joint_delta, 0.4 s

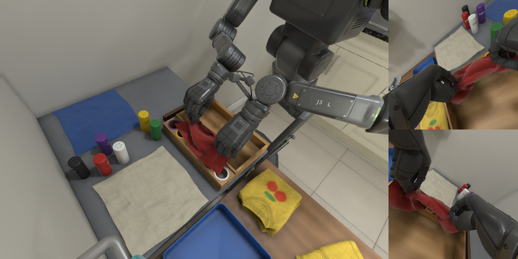R joints 29 6 -55 95 -7 -70 51, 480 59 100, 21 10 -97, 96 17 23, 0, tips 18 53 119, 23 60 126, 4 54 124, -13 53 122, -28 54 109. L joints 61 48 -85 107 38 -69 79, 462 197 101, -12 -8 -99, -98 -18 13, 0, tips 18 -49 120, 23 -61 126, 4 -56 124, -12 -54 122, -27 -55 109. Torso joints 398. Base. Camera 755 425 608, -37 -50 -78, -86 50 8

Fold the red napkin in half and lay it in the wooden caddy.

R462521475542468486524500t502517490i498481492m501494497r500500500l500500500 L481515471549462496546500t501480489i497520492m500505498r500500500l500500500 B500500500
